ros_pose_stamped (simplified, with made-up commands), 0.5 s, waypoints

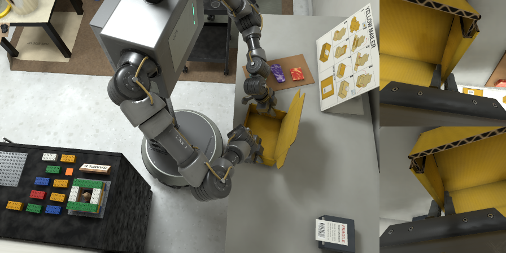R 498 -147 850, 52 2 -85, -4 100 -1, 9. L 492 89 848, 53 2 -85, -4 100 0, 9. Base. Camera 441 -595 2101, -21 36 -91, 93 36 -7
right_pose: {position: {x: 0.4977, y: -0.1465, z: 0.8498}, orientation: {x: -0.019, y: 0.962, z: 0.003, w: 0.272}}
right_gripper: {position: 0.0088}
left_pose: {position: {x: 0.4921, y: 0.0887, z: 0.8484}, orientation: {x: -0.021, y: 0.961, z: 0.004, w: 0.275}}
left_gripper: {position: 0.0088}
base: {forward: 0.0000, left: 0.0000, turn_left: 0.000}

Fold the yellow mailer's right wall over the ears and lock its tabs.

right_pose: {position: {x: 0.5251, y: -0.1197, z: 0.8498}, orientation: {x: 0.008, y: 0.962, z: -0.004, w: 0.273}}
right_gripper: {position: 0.0059}
left_pose: {position: {x: 0.5300, y: 0.1163, z: 0.8482}, orientation: {x: 0.005, y: 0.961, z: -0.003, w: 0.276}}
left_gripper: {position: 0.0000}
